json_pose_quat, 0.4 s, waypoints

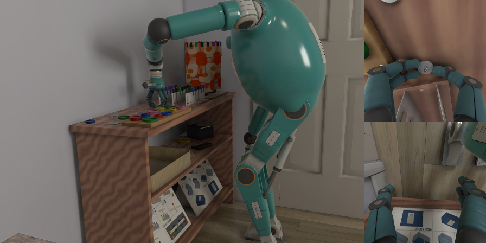R 107 -232 265, 0 1 -100, -3 100 1, 126, tips 0 -75 146, 12 74 147, -12 74 147. L 479 153 721, 0 -1 -100, 92 -40 0, 22, tips 0 22 129, 12 -18 131, -12 -18 131. Base. Camera -175 1651 995, 33 -92 -20, -94 -33 -3
{"right": {"position": [0.107, -0.232, 0.265], "rotation": [0.001, 0.014, -1.000, -0.004], "gripper": 0.126, "thumb": [0.000, -0.075, 0.146], "index": [0.012, 0.074, 0.147], "middle": [-0.012, 0.074, 0.147]}, "left": {"position": [0.479, 0.153, 0.721], "rotation": [0.004, 0.837, 0.547, -0.004], "gripper": 0.022, "thumb": [0.000, 0.022, 0.129], "index": [0.012, -0.018, 0.131], "middle": [-0.012, -0.018, 0.131]}, "base": [0.000, 0.000, 0.000]}

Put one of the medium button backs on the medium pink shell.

{"right": {"position": [0.108, -0.233, 0.265]}, "left": {"gripper": 0.007, "thumb": [0.000, 0.016, 0.127], "index": [0.012, -0.013, 0.128], "middle": [-0.012, -0.013, 0.128]}}
